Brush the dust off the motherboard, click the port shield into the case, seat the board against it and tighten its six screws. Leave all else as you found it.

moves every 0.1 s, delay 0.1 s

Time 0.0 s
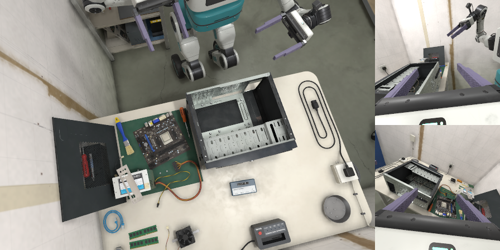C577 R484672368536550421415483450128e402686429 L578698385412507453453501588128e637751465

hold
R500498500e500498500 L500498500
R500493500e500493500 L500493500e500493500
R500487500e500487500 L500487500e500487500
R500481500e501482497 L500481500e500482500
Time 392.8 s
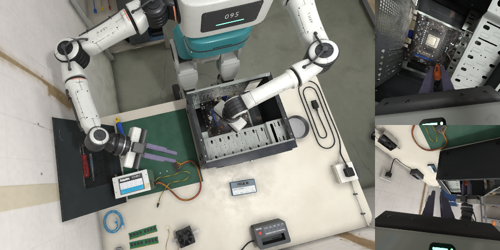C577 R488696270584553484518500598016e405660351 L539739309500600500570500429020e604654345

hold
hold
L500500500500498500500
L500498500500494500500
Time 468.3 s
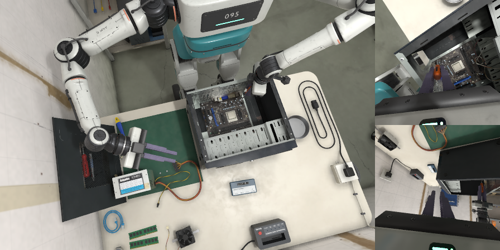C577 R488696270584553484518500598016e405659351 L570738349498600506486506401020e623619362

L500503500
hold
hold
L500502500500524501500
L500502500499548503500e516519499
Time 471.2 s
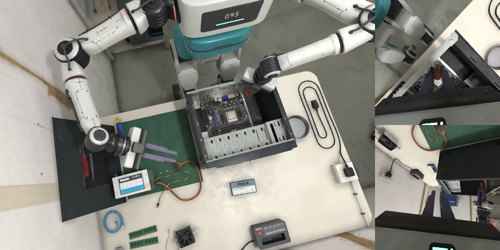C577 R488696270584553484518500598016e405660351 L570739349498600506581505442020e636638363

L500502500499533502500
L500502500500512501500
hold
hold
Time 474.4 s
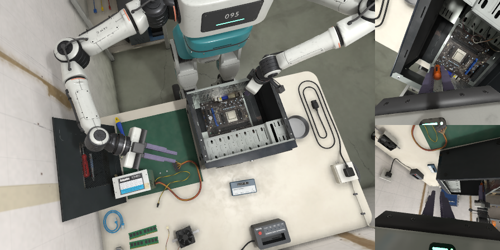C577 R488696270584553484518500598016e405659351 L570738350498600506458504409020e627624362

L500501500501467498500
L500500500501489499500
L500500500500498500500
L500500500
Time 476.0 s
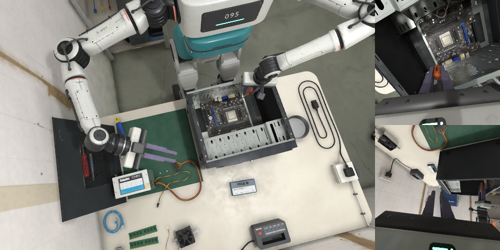C577 R488696270584553484518500598016e405660351 L570739349499600506403497525020e632631362

L500502500499558504500
L500502500499558504500
L500502500499558504500e504506501
L500502500499558504500
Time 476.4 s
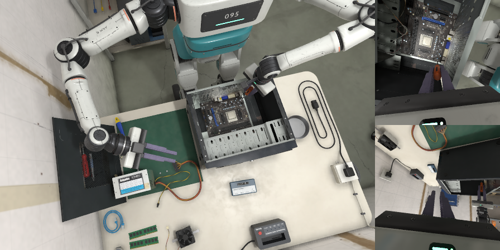C577 R488696270584553484518500598016e405660351 L570739349499600506458494591020e633633362

L500502500499558504500
L500502500499558504500e502504500
L500502500499557504500
L500502500499557503500
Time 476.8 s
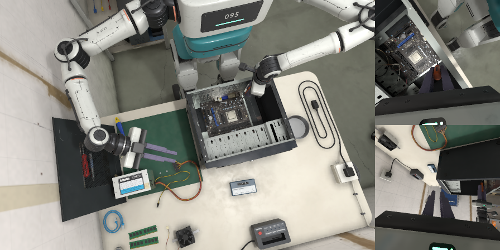C577 R488695270584553484518500598016e405660351 L570739349498600506544496590020e635635363

L500502500499558503500
L500502500499558503500e500504499
L500502500499558503500
L500502500499558503500
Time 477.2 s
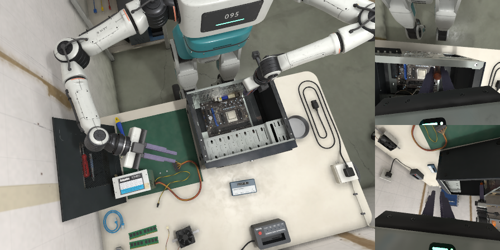C577 R488696270584553484518500598016e405660351 L570739349498600506597500524020e635637362

L500502500499558503500e502502500
L500502500499558503500
L500502500499558503500
L500502500499554503500e502501500
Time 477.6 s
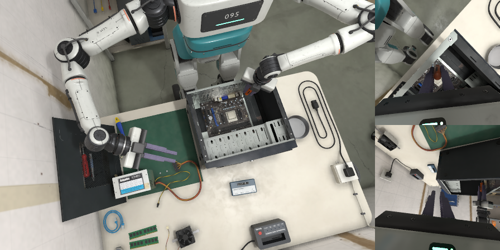C577 R488696270584553484518500598016e405660351 L569739349498600506580505440020e636639362

L501502500499534502500
hold
hold
hold
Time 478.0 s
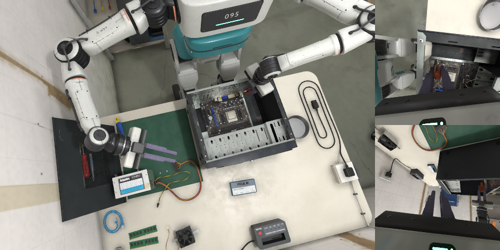C577 R488696270584553484518500598016e405660351 L570739349498600506549506413020e636639363

L500499500
L500497500500494499500
L500497500500474498500
L500499500501453498500
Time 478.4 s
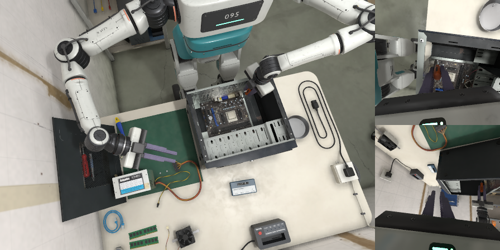C577 R488696270584553485518500598016e405660351 L570738349499600506557506418020e636638363

L500500500501444497500e498496500
L501500500501443497500
L501500499501442497500
L501500500501442497500e497495500
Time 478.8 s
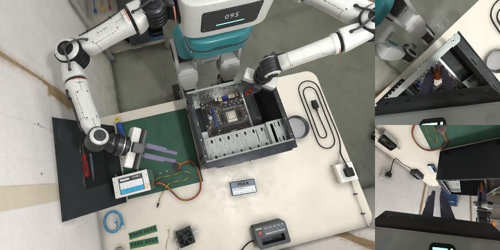C577 R488696270584553485518500598016e405660351 L570738349498600506599503487020e636637363

L500500500501442496500
L499500500501442496500
L500500500501442497500e498495500
L501500500501443497500
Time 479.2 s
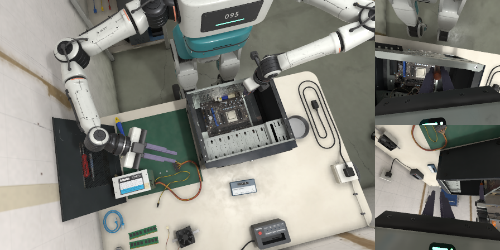C577 R488696270584553484518500598016e405659351 L570738349499600506573497569020e634634362

L501500501501443497500
L500500501501442497500e497493501
L500499500501442497500
L500499500501442496500
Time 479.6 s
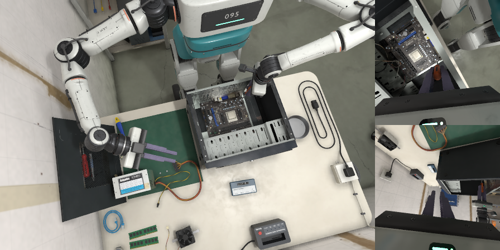C577 R488696270583553485518500598016e405660351 L570738349498600506494494600020e633632363

L500500501501442496500
L500500500501442496500e495492499
L499500500500443497500
L499500500500443497500
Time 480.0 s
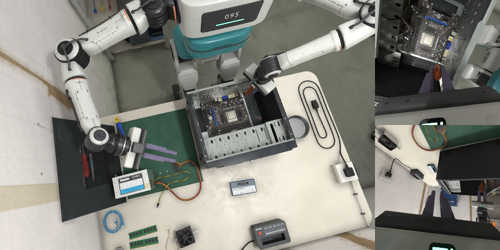C577 R488696270584553484518500598016e405659351 L570738349499600506419495558020e631629362

L500500501501442496500e495491500
L500499500501442496500
L499500500501442497500
L500500500501442497500e493491500
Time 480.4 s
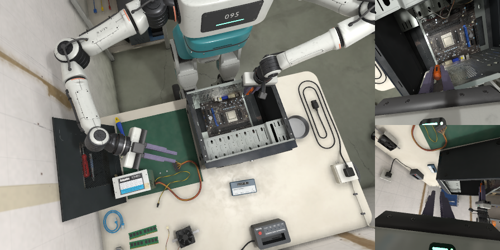C577 R488696270584553484518500598016e405660351 L570738350499600506403500475020e629626362

L500500500501442497500e499499500
L500500500501443496500
L500501500501443496500
L500501499501446497500
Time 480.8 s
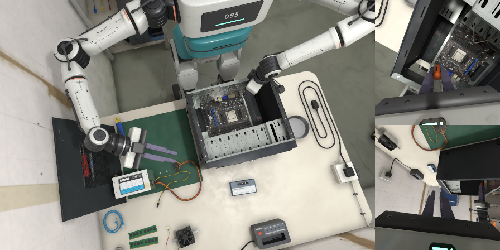C577 R488696270583553484518500598016e405660351 L570738350499600506468505405020e628625362

L499500500501466498500
L500500500
L500500500500498500500
hold
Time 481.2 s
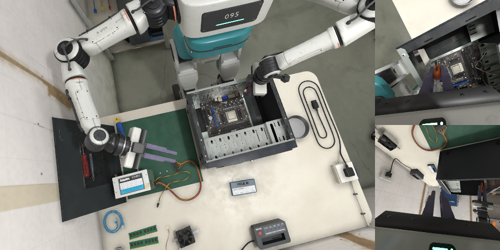C577 R488696270584553484518500598016e405660351 L570738349498600506498506400020e627624362

hold
L500501500499525501500
L500503500499550503500
L501503500499558504500
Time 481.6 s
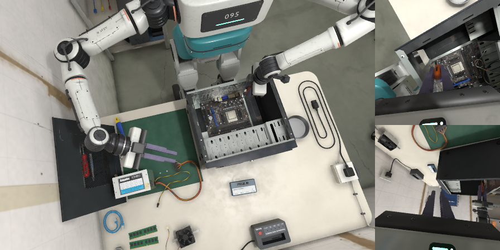C577 R488696270584553484518500598016e405660351 L570739350499600506472505404020e628626362

L500502500499557504500
L500502500499557504500e504507500
L500502500499558504500
L501502500499558504500
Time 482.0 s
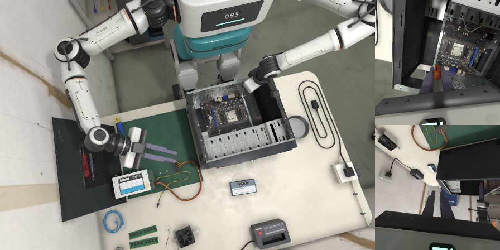C577 R488696270584553484518500598016e405660351 L570739349499600506408501460020e631629362

L501502500499558504500
L500502500499558504500e503506500
L500502500499558503500
L500502500499558503500
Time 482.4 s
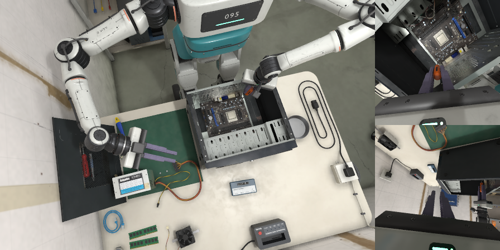C577 R488696270584553484518500598016e405660351 L570739349498600506411496546020e632632362

L501502500499558504500e504505501
L501502500499558504500
L501502500499558503500
L500502500499558503500
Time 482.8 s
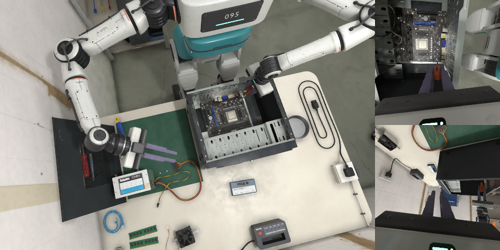C577 R488696270584553484518500598016e405660351 L570739349498600506479494598020e634634362

L501502500499558503500e500505499
L500502500499558503500
L500502500499558503500
L500502499499558503500e500503499
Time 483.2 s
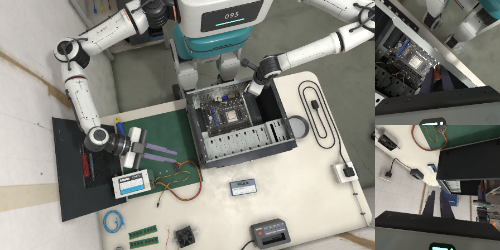C577 R488696270584553484518500598016e405660351 L570739349498600506563497578020e635636362

L501502499499558503500
L500502500499558503500
L500502500499558503500e500503499
L500502500499558503500
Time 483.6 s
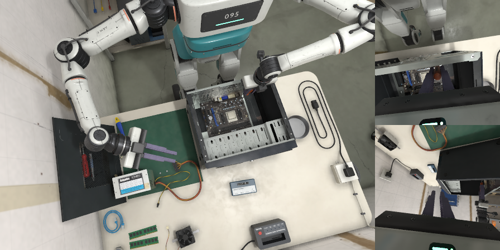C577 R488696270584553484518500598016e405660351 L570739349498600506600502501020e636638362

L500502500499558503500
L500502500499558504500e501503500
L500502500499554504500
L500502500499533502500
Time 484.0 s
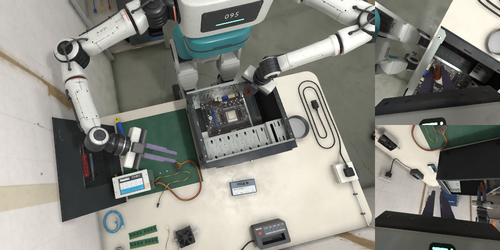C577 R488696270584553484518500598016e405660351 L570739349498600507565506424020e636639363

L500502500499511500500
L500502500499502500500
hold
hold
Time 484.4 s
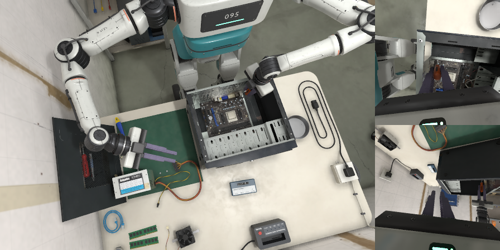C577 R488696270584553484518500598016e405660351 L570739349498600506548506413020e636639362

L500500500500498500500
L500497500500493500500
L500497500500474498500
L500499500501453497500e499494500
